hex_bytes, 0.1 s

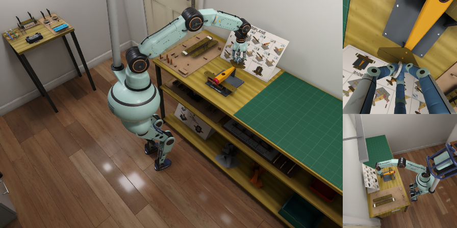R 405 1088 1365, 5 100 -1, -67 4 74, 2, tips 0 -12 147, 6 4 146, -6 5 146. Base. Camera 2016, -3 77 64, 100 4 0

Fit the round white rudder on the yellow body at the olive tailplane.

803805802800800800FFF800800800800800800800800800800800800
